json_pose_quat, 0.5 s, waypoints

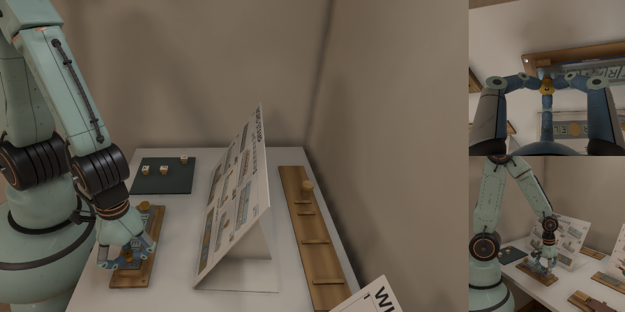R 170 -187 54, 0 0 -100, 71 71 0, 20, tips 0 -18 131, 16 9 132, -15 9 132. Base. Camera 331 -625 618, 14 81 -58, 99 -16 1
{"arm": {"position": [0.170, -0.187, 0.054], "rotation": [0.002, -0.383, -0.924, -0.001], "gripper": 0.020, "thumb": [0.000, -0.018, 0.131], "index": [0.016, 0.009, 0.132], "middle": [-0.015, 0.009, 0.132]}, "base": [0.000, 0.000, 0.000]}

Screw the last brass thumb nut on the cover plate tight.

{"arm": {"rotation": [0.002, -0.798, -0.603, -0.001], "gripper": 0.005, "thumb": [0.000, -0.013, 0.128], "index": [0.007, 0.003, 0.125], "middle": [-0.006, 0.003, 0.126]}}
